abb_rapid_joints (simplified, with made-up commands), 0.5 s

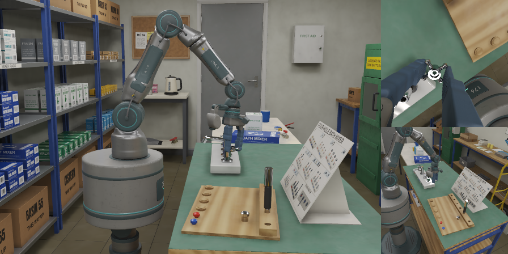R joints -4 19 121 -6 45 -116, 449 13 139, -9 -8 -99, -82 -57 12, 39. Torso joints 175. Base. Camera 395 -1672 528, -6 98 -17, 100 6 0
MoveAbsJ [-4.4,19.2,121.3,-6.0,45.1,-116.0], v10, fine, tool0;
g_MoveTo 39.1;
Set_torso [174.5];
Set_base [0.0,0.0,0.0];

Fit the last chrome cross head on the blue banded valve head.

MoveAbsJ [-20.7,22.9,114.5,-3.8,50.5,-106.7], v300, fine, tool0;
g_MoveTo 29.4;
Set_base [0.1,-0.1,0.0];
